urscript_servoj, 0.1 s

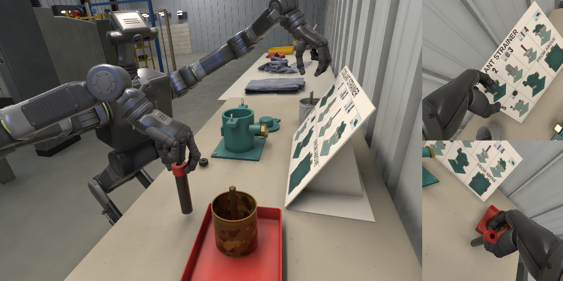R joints 121 58 -89 104 -87 71 -160, 531 -225 153, -1 0 -100, 88 47 0, 25, tips 15 25 124, 25 64 126, 7 66 125, -10 43 56, -22 42 51. L joints 132 41 -95 69 91 -81 26, 631 281 262, 0 0 -100, -100 4 0, 32, tips 15 -23 124, 24 -70 126, 6 -71 125, -10 -40 66, -22 -39 59. Torso joints 183. Base. Camera 909 -529 436, -61 67 -43, 77 63 -10
servoj([2.1060, 1.0079, -1.5564, 1.8073, -1.5116, 1.2337, -2.7850]) # right
rq_move(189) # right
set_thumb([0.015, 0.025, 0.124]) # right
set_index([0.025, 0.064, 0.126]) # right
set_middle([0.007, 0.066, 0.125]) # right
set_ring([-0.010, 0.043, 0.056]) # right
set_little([-0.022, 0.042, 0.051]) # right
servoj([2.2955, 0.7182, -1.6541, 1.2034, 1.5841, -1.4062, 0.4566]) # left
rq_move(170) # left
set_thumb([0.015, -0.023, 0.124]) # left
set_index([0.024, -0.070, 0.126]) # left
set_middle([0.006, -0.071, 0.125]) # left
set_ring([-0.010, -0.040, 0.066]) # left
set_little([-0.022, -0.039, 0.059]) # left
set_torso([0.183])
set_base([0.000, 0.000, 0.0000])

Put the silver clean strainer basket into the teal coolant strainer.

servoj([2.1067, 1.0074, -1.5556, 1.8040, -1.5098, 1.2348, -2.7879]) # right
rq_move(229) # right
set_thumb([0.019, 0.057, 0.113]) # right
set_index([0.021, 0.045, 0.119]) # right
set_middle([0.006, 0.051, 0.119]) # right
set_ring([-0.010, 0.042, 0.056]) # right
set_little([-0.021, 0.041, 0.052]) # right
servoj([2.2947, 0.7165, -1.6544, 1.2019, 1.5840, -1.4055, 0.4570]) # left
set_thumb([0.015, -0.024, 0.124]) # left
set_middle([0.006, -0.071, 0.126]) # left
set_little([-0.022, -0.039, 0.058]) # left
set_base([-0.013, 0.056, 0.0207])
